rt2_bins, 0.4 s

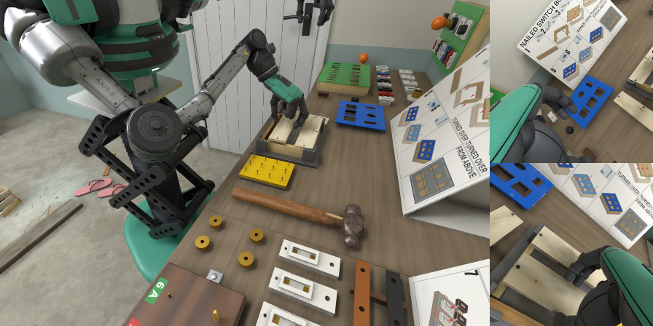R 457 78 859, 1 -1 -100, 100 -2 1, 43, tips 15 17 124, 24 75 125, 6 76 125, -10 42 59, -22 41 53. L 446 347 1078, 0 0 -100, -92 38 0, 58, tips 15 -10 124, 24 -84 126, 7 -83 125, -10 -40 66, -21 -39 59. Base. Camera 578 -522 1185, -31 72 -62, 93 38 -2

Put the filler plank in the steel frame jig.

0 128 128 125 128 127 128 179 128 128 128 128 128 128 128 128 128 128 128 128 128 128 128 128 128 128 128 128 128 99 128 128 128 128 128 128 128 128 128 128 128 128 128 128 128 128 128 128
